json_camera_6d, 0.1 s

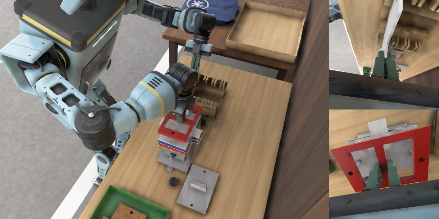R 60 32 1026, 1 65 76, 41 -70 59, 15. L 129 -177 1242, -19 92 34, 92 29 -28, 3. Base. Camera 1005, -2 -64 -77
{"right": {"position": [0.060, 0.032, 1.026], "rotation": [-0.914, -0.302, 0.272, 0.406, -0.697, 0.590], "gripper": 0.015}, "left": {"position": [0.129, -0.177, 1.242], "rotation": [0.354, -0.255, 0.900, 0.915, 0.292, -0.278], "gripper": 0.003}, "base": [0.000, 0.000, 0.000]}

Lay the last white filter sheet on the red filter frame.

{"right": {"position": [0.060, 0.035, 1.030], "rotation": [-0.914, -0.302, 0.272, 0.406, -0.697, 0.591], "gripper": 0.000}, "left": {"position": [0.129, -0.177, 1.242], "rotation": [0.354, -0.255, 0.900, 0.916, 0.290, -0.278], "gripper": 0.000}, "base": [0.000, 0.000, 0.000]}
